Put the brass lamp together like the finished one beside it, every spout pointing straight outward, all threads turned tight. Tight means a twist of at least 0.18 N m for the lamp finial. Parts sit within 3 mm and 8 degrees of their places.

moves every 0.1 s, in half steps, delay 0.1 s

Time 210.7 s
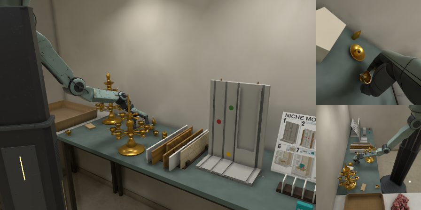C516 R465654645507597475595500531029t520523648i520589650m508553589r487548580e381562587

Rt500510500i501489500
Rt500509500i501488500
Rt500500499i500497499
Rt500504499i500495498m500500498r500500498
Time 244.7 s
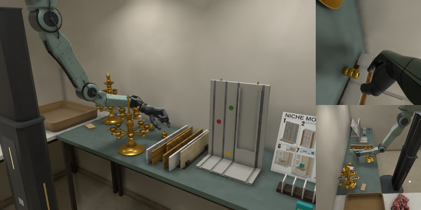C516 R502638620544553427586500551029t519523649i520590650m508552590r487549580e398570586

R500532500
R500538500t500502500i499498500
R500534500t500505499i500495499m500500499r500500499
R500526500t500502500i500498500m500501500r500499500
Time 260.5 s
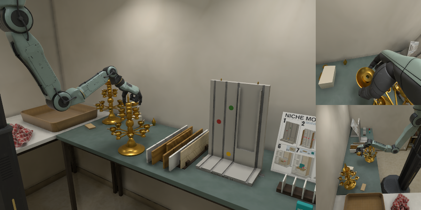C516 R453604638497597525599500511048t520509649i520600650m508554576r487552568e372573555

hold
hold
R504504505498498501500
hold
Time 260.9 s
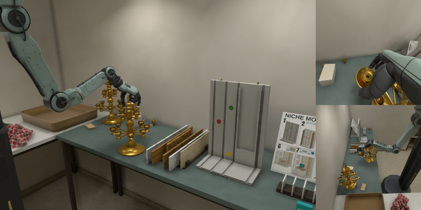C516 R452605637497597525599500512048t520509649i520600650m508554576r487552568e369573551

hold
hold
hold
hold
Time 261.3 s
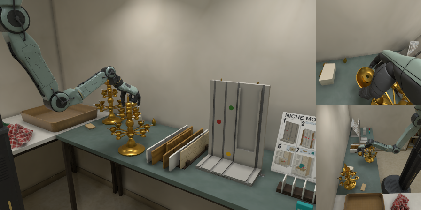C516 R452604636497597525599500512048t520509649i520600650m508554576r487552568e370573552

R501484494
R498464484
R496440472
R496420462
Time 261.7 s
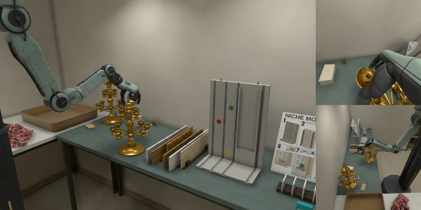C516 R451599634497597525599500512048t520509649i520600650m508554576r487552568e370573551

R496402452501498502500
R497394444
R498396430498500501500
R500406419496500501500
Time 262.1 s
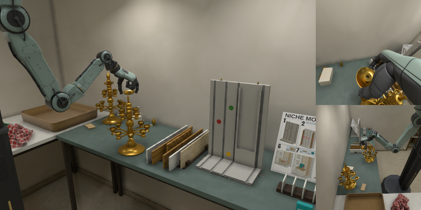C516 R450578623497597526599500513048t520509649i520600650m508554576r487552568e372573550

R506426404496498501500
R511450395
R515486399500496503500
R516514411
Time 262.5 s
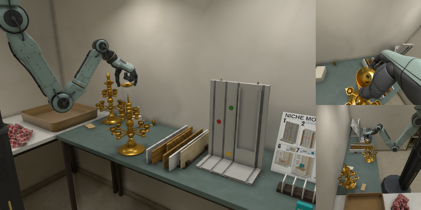C516 R452564599496597525599500514048t520509649i520600650m508554576r487552568e376573544

R513526436500496500500
R508526465500498500500
R502518486
hold
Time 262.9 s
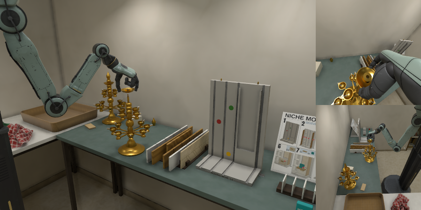C516 R454569590495597525599501516048t520509649i519600650m508554576r487552568e373575539

hold
R502498499
hold
R500504500
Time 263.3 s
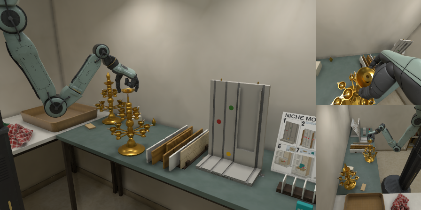C516 R454570590495597525599501516048t520509649i519600650m508554576r487552568e373575538

R498508501t502513500
R500510500499500498500
R500510500
R500510500
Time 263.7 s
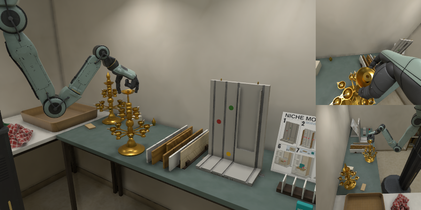C516 R454571590496597524599500516048t521510649i519600650m508554576r487552568e372575538

R500510500
R500510500
R500510500
R500510500
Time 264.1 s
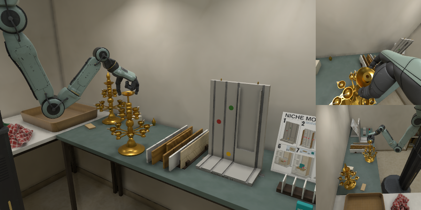C516 R454574590496597524599500516048t521510649i519600650m508554576r487552568e370576537

R500510500
R499510498t500512500
R500508500
R500508500
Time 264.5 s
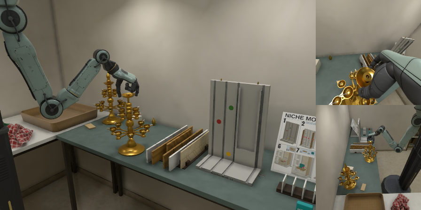C516 R454576590496597524599500516048t521509649i520599650m508554576r487552568e368576536

R500510500
Rt499514499i500492500
Ri500496500
R504502499
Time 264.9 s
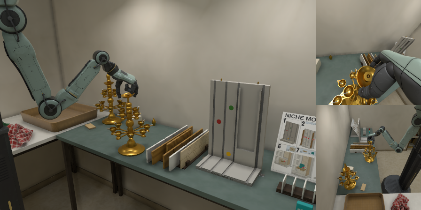C516 R454577590496597524599500516045t521510649i520594649m508554576r487552568e367576536

Rt500512499
R504504499
R503512500
R503522500t500513500
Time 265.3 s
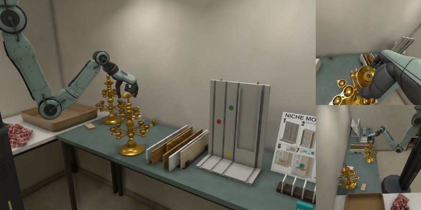C516 R454578590496597524599500516044t521511648i520594649m508554576r487552568e367577536

R503524500t500516499i501490499
R500520500
R500516500i501488499
R500516500
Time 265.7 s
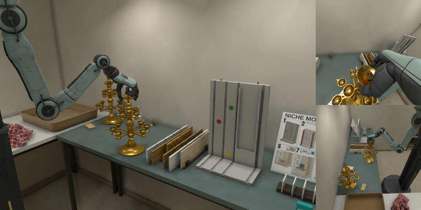C516 R454583590496597524599500516037t520518648i520593649m508554576r487552568e365577534

R502510499
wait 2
R501500502
Rt500508500i501493500
R500504500t500503500i500497500
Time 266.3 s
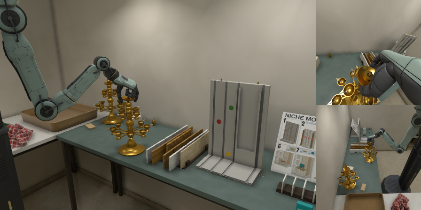C516 R454584590496597524599500516037t520517648i520592649m508554576r487552568e364577534

R500506500t501500500i500501500
R501506502498500501500t500499500
R501504502t500501500i500499500
R500502500t500501500i500499500
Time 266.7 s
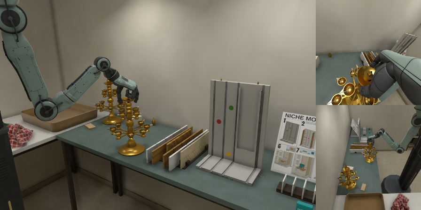C516 R454586590495597523599501516041t520514648i520594649m508554576r487552568e363577534

Rt500499500i500501500
Rt500495500i500507500m500499502r500499502
Rt500492500i500510500m500499507r500498506
Rt500492500i500510500m500498509r500497508
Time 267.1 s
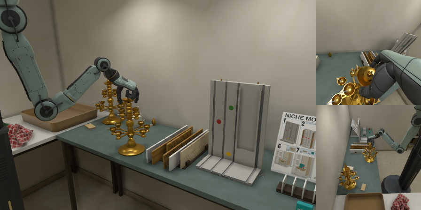C516 R454586590495597523599501516045t520512648i520598650m508553577r487551569e363577534

Rt500496500i500504500m500499509r500498508
Rt500500501m500500507r500499506
hold
Rt500499500i500502500r500500502
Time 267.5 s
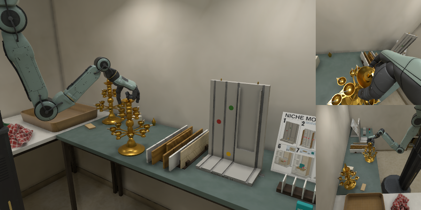C516 R454586590495597524599501516052t520507649i520605650m508552588r487548578e363577534

Rm500500501
Rm500500501r500500501
hold
R500498500t500498500i500503500
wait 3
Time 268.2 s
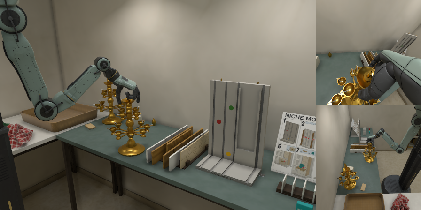C516 R454586590495597524599501516058t520504648i519609650m508552590r487549580e363577534

hold
hold
R500498500
R500496500
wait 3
R501484492t500497500i500502500
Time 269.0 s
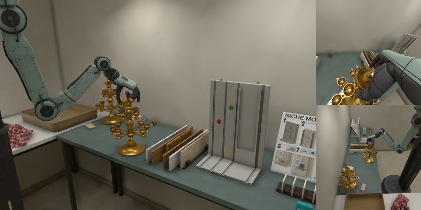C516 R454585590496597524599501516058t520504648i519609650m508552590r487549580e364577534

R504468482
R505454478500498500500
R505444481497494500500t500503500i500496500
R500440503493480498500t500507500i500493500
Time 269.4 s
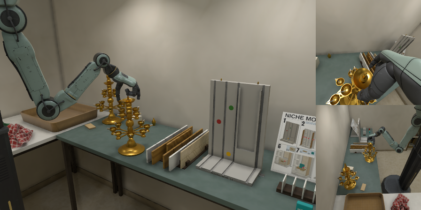C516 R455579587496597524599501516061t520501649i519611650m508552590r487549580e367577535

R492444535488464497500t500511500i500490500
R475464565481454495500t500512500i500489500
R458488586477448490500t500512500i500489500
R442514594477446487500t500511500i500489500
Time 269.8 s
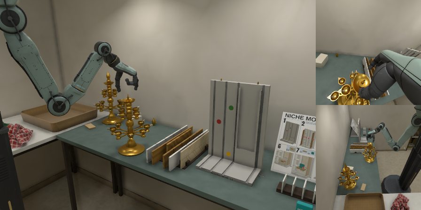C516 R452568592494599513592500539046t520511649i519601650m508552590r487549580e377573541

R431536593479446483500t500510500i500495500
R424552585478446479500t500502500i500495500
R426558574481448476500t500502500i500496500
R435556559484454477500t500498500i500499500
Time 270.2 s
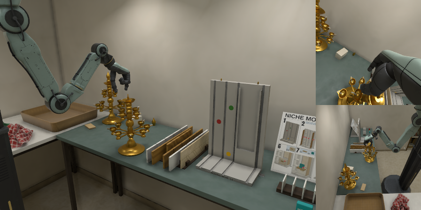C516 R439574612505600494568501573030t520523649i519592650m508552590r487549580e371574547

R445548543488460479500t500504500i500496500m500500499r500500499
R459536529492470483500t499500500i500499500m500501500r499500500
R475524517497480490500t500501500i500500501m500500501r499500500
R488512507499490496500t500505500i500496500m500500499r500500499
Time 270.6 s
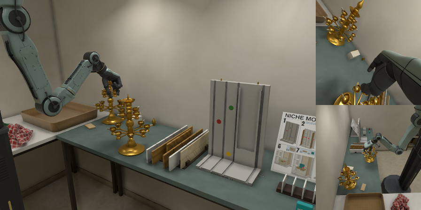C516 R428584622524596487544501590027t520524649i520588650m508552589r487549579e362576544

Rt500501500i500499500m500500501r501500500
Rt500503499i500496499m500500499
Rt500499500i500501500m500500501r500500501
hold
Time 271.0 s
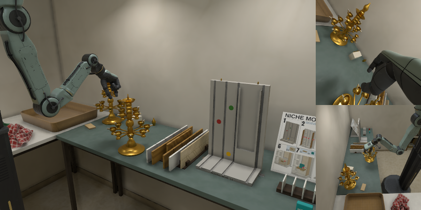C516 R426586623527596488540501592025t520525649i520587650m508552589r487548579e360577543

B506500500
B517500500
B528500500
B538500500
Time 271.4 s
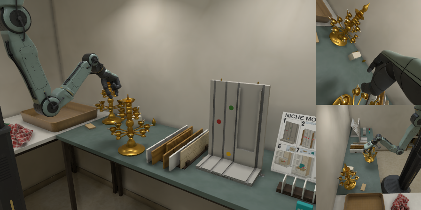C516 R427585625527596489540500592026t519525649i520587650m508552590r486549580e362577546

B546500500
B552500500
B555500500
B556500500
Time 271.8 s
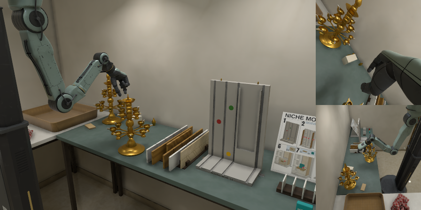C516 R440586641527596488540500592026t519525649i520587650m508552590r486549580e374577561

B554500500
B550500500
B543500500
B535500500
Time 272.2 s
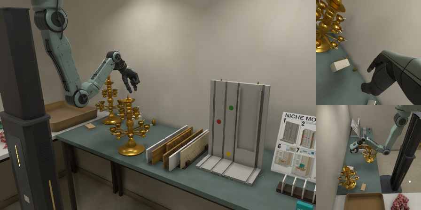C516 R454586661526596488540501592026t519525649i520587650m508552590r486549580e388577580

B525500500
B513500500
hold
hold
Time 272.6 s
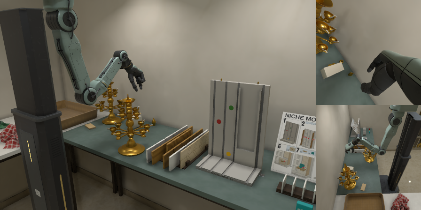C516 R461586670526596488540501592026t519525649i520588650m508552590r486549580e395577590

hold
hold
hold
hold
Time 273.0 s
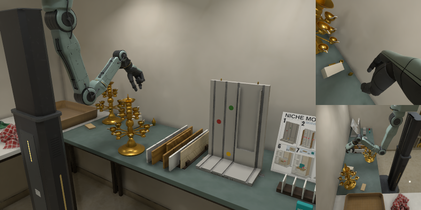C516 R460586669527596488540500592026t519525649i520587650m508552590r486549580e395577590

R500508500e500508500
R499522498e500524500
R499538498e499538498
R500550500e498542497
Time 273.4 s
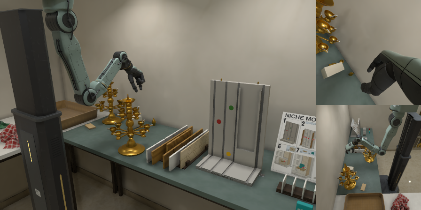C516 R461588670526596488540500592026t519525649i520587650m508552590r486549580e395579589

R501552502e496542495
R500542500e499540498
R499538498e500540500
R500536500e501540502
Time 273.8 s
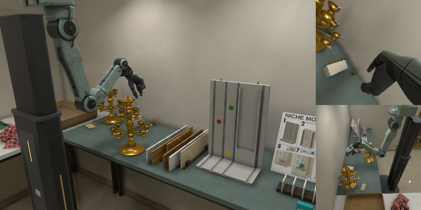C516 R461599670526596488540501592026t519525649i520587650m508552590r486549580e394588589

R500540500e501540502
R500538500e501540502
R500526500e505538506
R500510500e505522506
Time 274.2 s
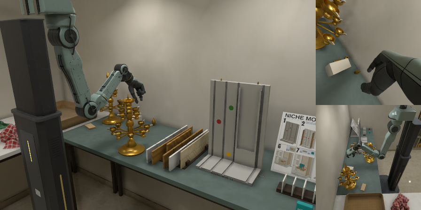C516 R461608670526596488540501592026t519525649i520587650m508552590r486549580e394597589

hold
hold
hold
hold
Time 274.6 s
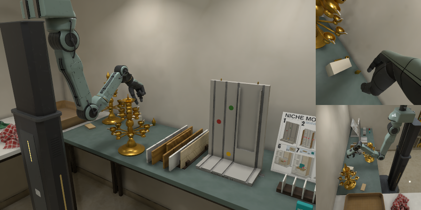C516 R461609670526596488540500592026t519525649i520587650m508552590r486549580e395600590

R494512512501494502500
R488522527501484502500
R483530544502472499500
R483530556502460493500
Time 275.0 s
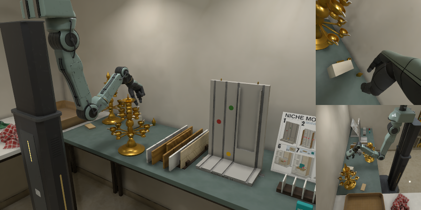C516 R459612674527596491532500595026t519525649i520587650m508552590r486549580e395600590

R489522554502452486500
R499512547500450480500
R505508539497450480500
R510510533494450479500
